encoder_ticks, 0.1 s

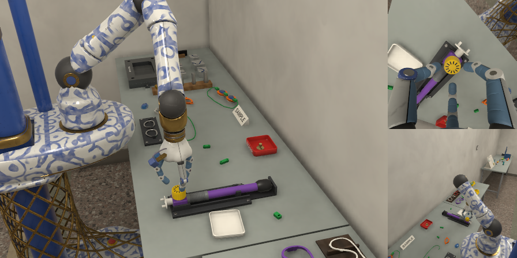R joints 14 45 -51 120 55 43 167, 282 -322 101, -1 0 -100, -4 100 0, 50, tips 0 -33 146, 28 17 147, -29 17 147. Torso joints 557. Base. Camera 47 -1231 819, 26 82 -50, 94 -33 -5
2205,2564,1467,3414,2669,2532,3947,50,0,-33,146,28,17,147,-29,17,147,557,0,0,2048

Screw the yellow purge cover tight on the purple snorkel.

2207,2564,1469,3415,2671,2530,3944,51,0,-33,146,29,17,147,-28,17,146,557,0,0,2048
